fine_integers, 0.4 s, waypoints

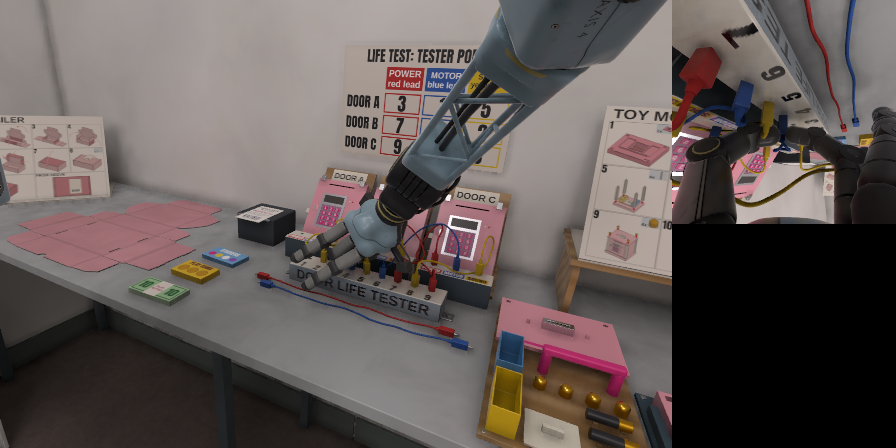R 616 497 62, -17 59 -79, -96 -28 -1, 6, tips 0 -17 157, 30 116 164, 0 12 160, -30 116 164. Base. Camera 375 -188 402, 27 90 -34, 96 -27 5
61575,49684,6154,-21206,15862,7222,564,0,-1684,15673,3034,11610,16393,0,1210,15974,-3034,11637,16423,0,0,0

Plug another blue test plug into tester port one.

61612,49716,5777,-22547,14415,7677,0,0,-180,14874,3034,10311,17261,0,-1179,14406,-3034,10806,16988,-6,11,-1
